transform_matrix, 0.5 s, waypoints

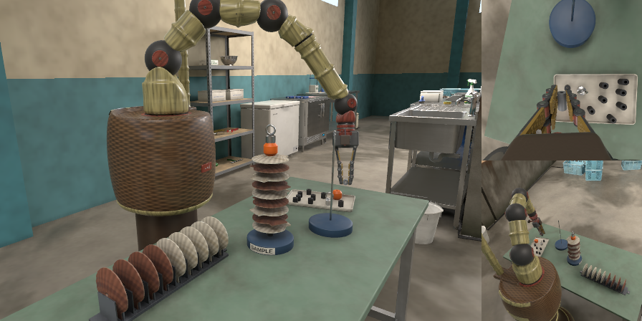R 632 287 112, 9 -17 -98, -99 -16 -6, 18. Base. Camera 880 -990 490, -46 85 -24, 88 47 -2
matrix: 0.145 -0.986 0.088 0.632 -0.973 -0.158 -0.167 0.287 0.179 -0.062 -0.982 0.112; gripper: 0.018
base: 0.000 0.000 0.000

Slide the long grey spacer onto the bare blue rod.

matrix: 0.300 -0.863 0.408 0.640 -0.710 -0.487 -0.508 0.235 0.637 -0.137 -0.758 0.117; gripper: 0.009
